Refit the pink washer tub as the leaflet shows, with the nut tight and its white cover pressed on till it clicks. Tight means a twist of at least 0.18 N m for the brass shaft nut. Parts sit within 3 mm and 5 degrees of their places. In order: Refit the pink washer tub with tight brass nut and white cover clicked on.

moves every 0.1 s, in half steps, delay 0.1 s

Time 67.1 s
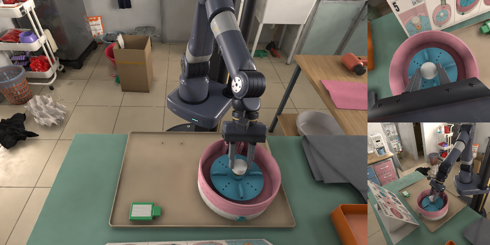C546 R539638338497584446400499504039e522551443

R498510502
R496510503
R498510502
R498510502
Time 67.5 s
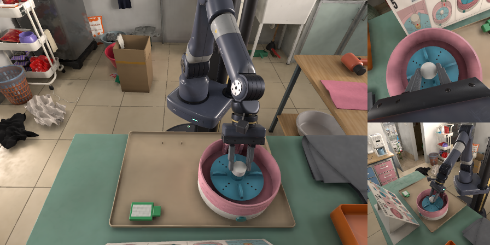C546 R539641338498584446400500504039e522551442

R498510502
R498510502
R498510502
R498512502
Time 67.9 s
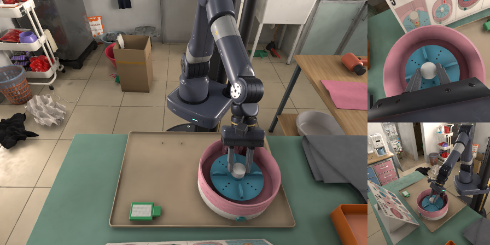C546 R539643338498584446400500504039e523551441

R498516502
R498520502502500502500
R498526502
R498528502
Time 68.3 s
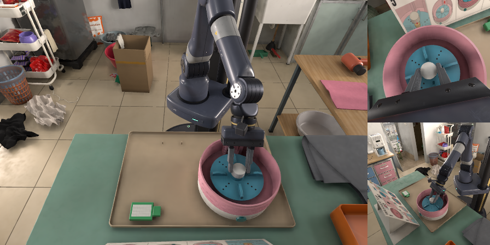C546 R539643338497583444400499504039e523551441

R498500500500500500500
R498500500504500499500
hold
hold
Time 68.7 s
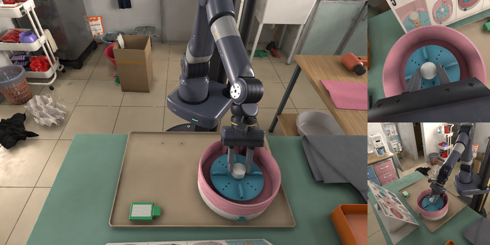C546 R539643338498583445400499504039e523551441

hold
hold
R498498502
R498496502502500500500
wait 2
R498496502500502500513
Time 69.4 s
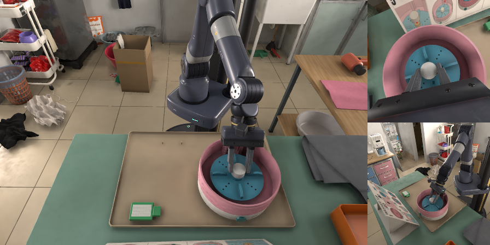C546 R539643338498584446400499503039e523551441

hold
hold
hold
hold
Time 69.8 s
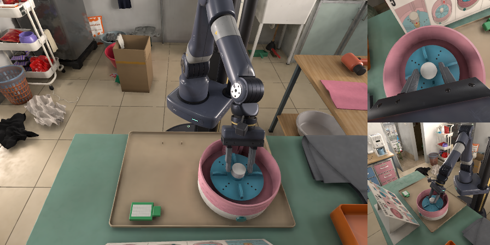C546 R539643338497584446400499504052e523551441

hold
R490464497500510500500
R473432492500524500500
R436432477498544500500
R399456460498562500485
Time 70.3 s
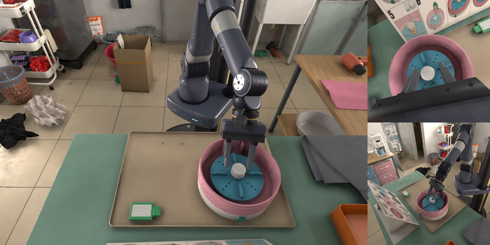C546 R535634337491584446401500516052e522551443

R378480450498574502500
R374494451498580502500
R374500451496582503500
R376504453496582503500
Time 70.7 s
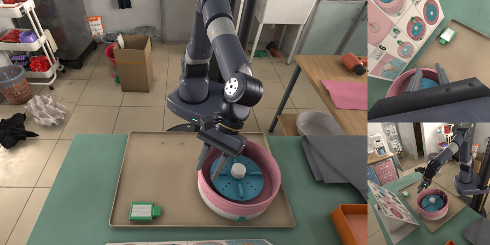C546 R510630327463583458425500566037e520554433

R381522454498580502500
R393542460499574504500
R419570469499566504500
R449586483499556504500
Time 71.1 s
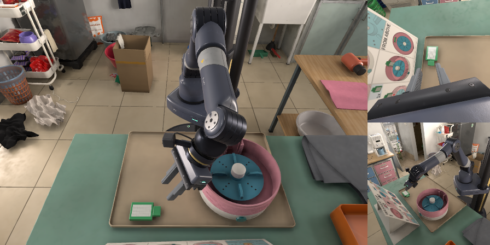C546 R485636318445582484473500596037e517568413

R475576493498538502500
R490556499498522502500
R498526502500510500500
hold
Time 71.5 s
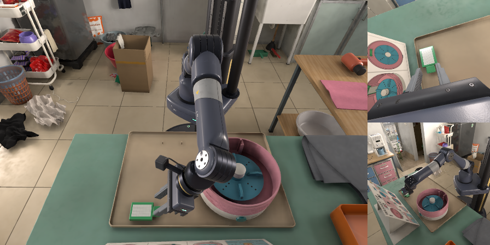C546 R480651316442581498498501600037e515582400

hold
hold
hold
R496520503498502500500
R494542503
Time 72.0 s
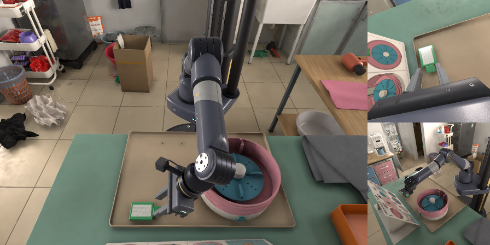C546 R481652316442581499498501600037e515583399

R496548503498502500500
R498538502
R500520502
hold
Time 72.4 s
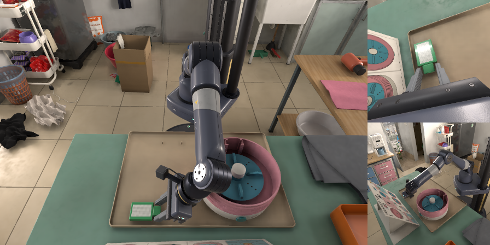C546 R480661316442581499500502600037e515586397

R500498502
R500498502500500500464
hold
hold
hold
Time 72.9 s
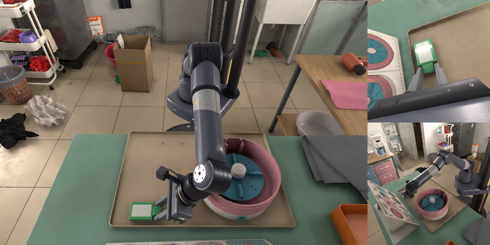C546 R480661316442581499500502600028e515586397

hold
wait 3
R498472502498500500500
R498442502492504501500
R501406504474514502500
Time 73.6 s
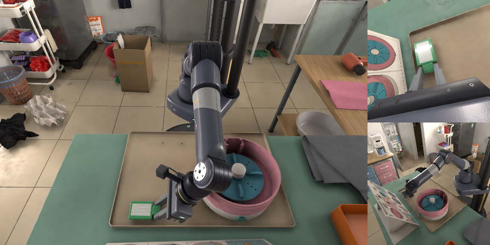C546 R480657316441581498500503600027e515586398

R503386506456522502500
R510372511443528498500
R523376521436532491500
R541390537431532483500
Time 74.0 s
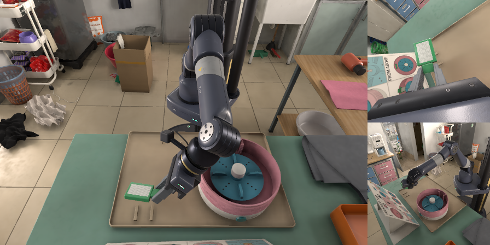C546 R482633317440577481517536592027e516572409

R558410551430530475500
R571434563431528467500
R578458570434526459500
R581480572439524452500
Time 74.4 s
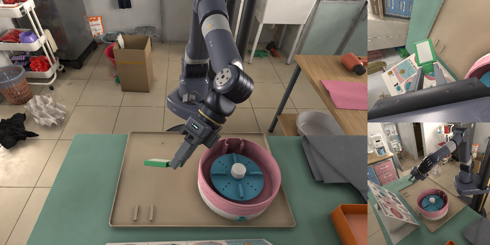C546 R496616328447571453544570556027e518554433

R583490571444522445500
R585496573449520438500
R585500573454518434500
R589500576462516429500
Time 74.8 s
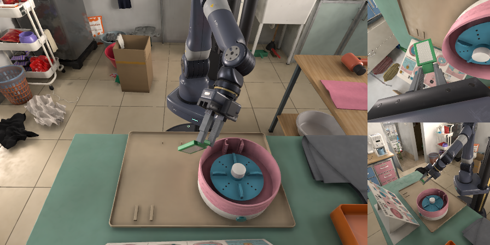C546 R514614343466564431578560517027e517546457

R587502575470514427500
R585504573476512431500
R575510562484508442500
R552516543492504459500
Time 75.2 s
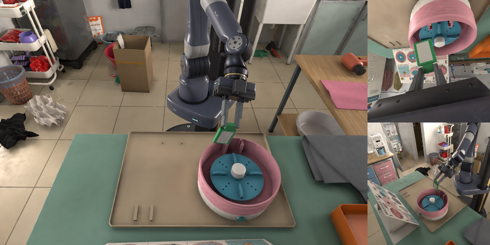C546 R534615358490558419599517499027e513545475

R528518524497502476500
R512512511
R502504502
hold
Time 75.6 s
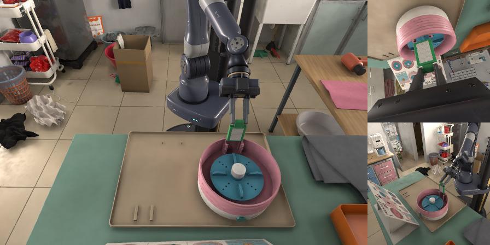C546 R540618363497556417600502498027e511545479

R498500500
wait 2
R500504500
R500510498
R500514498500500498500
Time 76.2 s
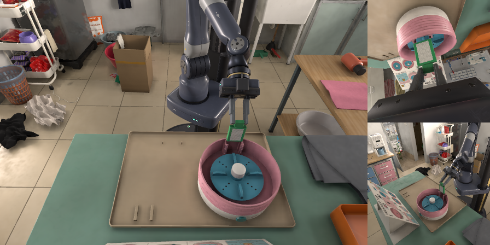C546 R540619363497556417600502498027e511545479

R500516500
R498520502
R498526500
R498532500
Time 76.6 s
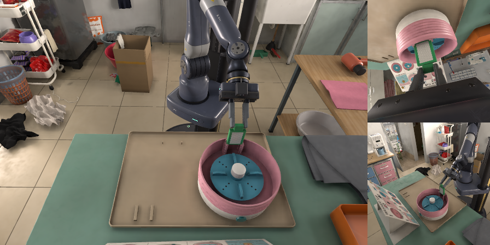C546 R540623363498556417600501498027e512545477

R498536500
R498536502
R498532500
R498528500
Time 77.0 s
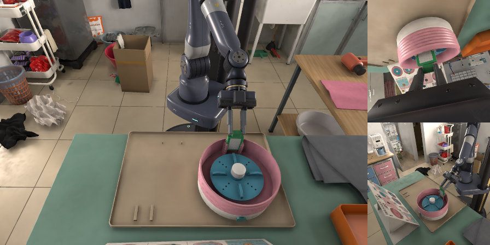C546 R540630363498556417600501498027e514545472

R500524502
R500512502
hold
hold
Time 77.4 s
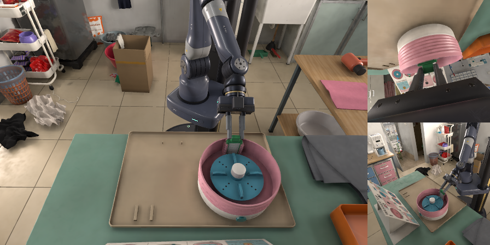C546 R540635363498556417600501498027e516545468

hold
hold
R496500501
hold
hold
R498500500
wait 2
R498500500500500500512
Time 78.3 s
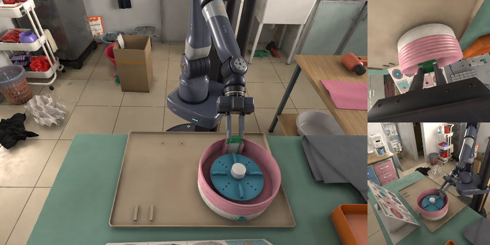C546 R540635363498556417600501498027e516545468

hold
hold
hold
hold
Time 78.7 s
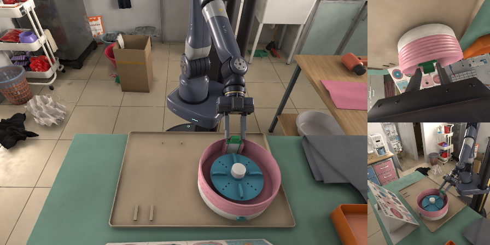C546 R540635362498556417600501498039e516545468

hold
R497484506506500501500
R498470514512500500500
R499462518516500500500
R498452527518500499500
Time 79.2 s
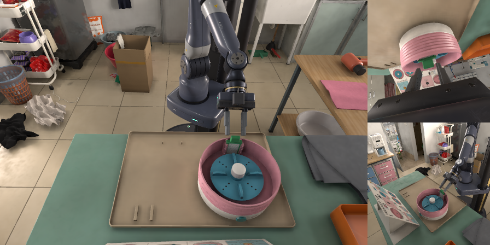C546 R540631364498561421600501498039e514545472

R495438539522500499500
R493432551524498501500
R494434557528498500500
R493444553526500500500
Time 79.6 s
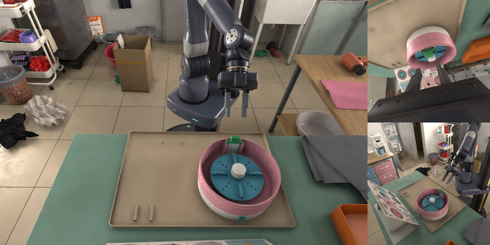C546 R539618373498573431600502498039e509546484

R495460539520500499500
R495476523512500500500
R495492509506500501500
R498500502
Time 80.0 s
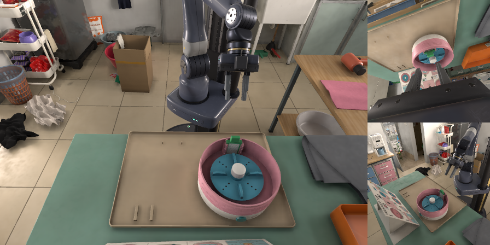C546 R538610380498581441600501499039e506547491

hold
hold
hold
hold
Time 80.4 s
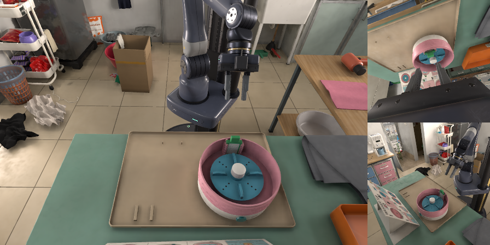C546 R538610380498581441600502499039e506547490

hold
R498498500
hold
hold
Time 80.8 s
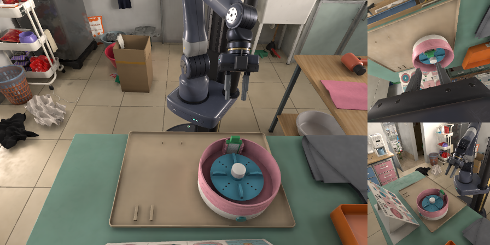C546 R538610380498581441600502499039e506547490

hold
hold
hold
hold
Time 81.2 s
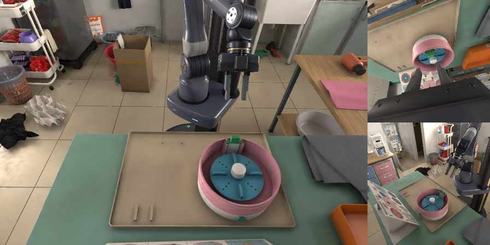C546 R538610380498581441600502498039e506547490

done
